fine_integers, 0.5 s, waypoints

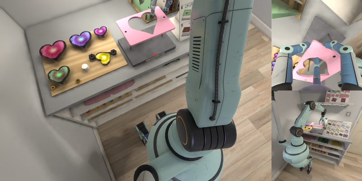R 523 -187 1021, -5 6 -100, -100 -5 5, 47, tips 0 -28 146, 26 16 146, -30 18 146. Base. Head -27 69. Camera 24 185 1471, 32 -16 -93, -45 -89 0
52334,-18679,102061,-22600,21632,1224,4672,0,-2849,14571,2620,1611,14571,-2999,1771,14597,0,0,0,-4673,11985

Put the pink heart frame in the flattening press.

52600,-20528,100979,-22726,21612,1160,3175,-100,-995,13862,-675,501,12974,740,-35,12260,9,-2,0,-4657,11986
